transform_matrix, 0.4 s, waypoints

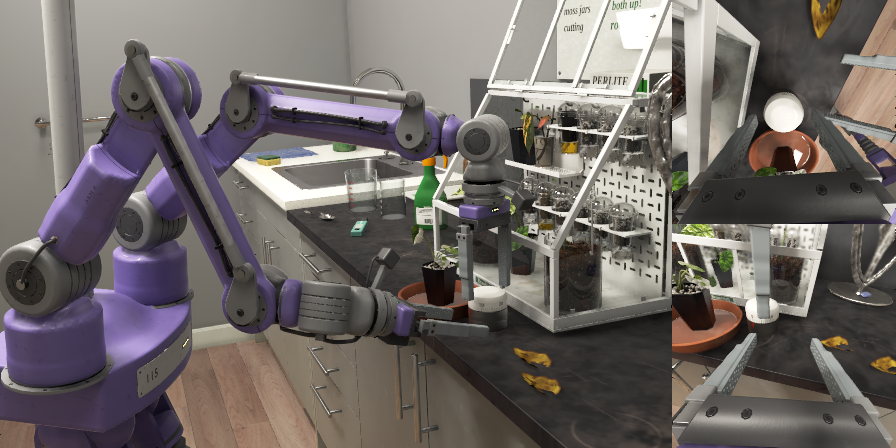R 594 -91 923, 76 57 -31, 60 -80 0, 80. L 632 -7 954, 0 0 -100, -64 -76 0, 80. Camera 630 -1161 1340, -20 95 -23, 98 19 -7
right matrix: 0.249 0.597 0.762 0.594 0.181 -0.802 0.569 -0.091 0.951 -0.004 -0.308 0.923; gripper: 0.080
left matrix: 0.764 -0.645 0.000 0.632 -0.645 -0.764 0.001 -0.007 0.000 -0.001 -1.000 0.954; gripper: 0.080

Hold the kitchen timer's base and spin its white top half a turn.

right matrix: 0.248 0.589 0.769 0.593 0.178 -0.808 0.561 -0.091 0.952 -0.002 -0.305 0.924
left matrix: 0.764 -0.645 0.000 0.631 -0.645 -0.764 0.001 -0.007 0.000 -0.001 -1.000 0.939
